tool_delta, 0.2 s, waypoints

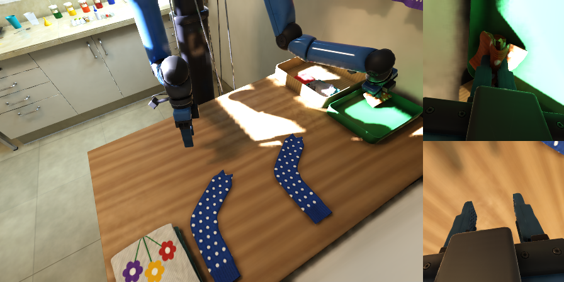R -118 499 429, 2 97 -24, 7 -24 -97, 54. L 613 533 640, 57 77 30, -67 64 -36, 11. Base. Camera 601, -7 77 63, 100 8 0

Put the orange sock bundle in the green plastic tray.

R500500500 L500515497502500500495 B500500500
